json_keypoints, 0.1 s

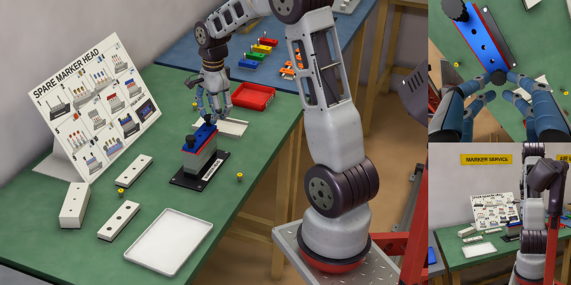R 392 -483 143, 0 1 -100, 21 -98 -1, 24, tips 18 -21 147, 18 19 147, -18 12 145, -18 -15 145. Base. Camera 1003 909 1078, -33 -76 -56, -91 41 0
{"arm": {"points": [392.0, -484.6, 263.3, 387.2, -462.1, 143.5, 396.5, -504.7, 143.1], "thumb": [17.8, -20.7, 146.7], "index": [18.4, 18.8, 146.7], "middle": [-18.4, 11.9, 145.0], "ring": [-18.4, -14.6, 145.3]}, "base": [0.0, 0.0, 0.000]}

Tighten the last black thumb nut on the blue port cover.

{"arm": {"points": [393.3, -475.8, 262.8, 397.1, -461.2, 142.9, 388.1, -487.8, 142.7], "thumb": [18.8, -14.2, 144.7], "index": [18.4, 13.6, 144.6], "middle": [-18.4, 10.4, 143.9], "ring": [-18.4, -12.0, 144.3]}, "base": [-0.1, 0.1, 0.000]}
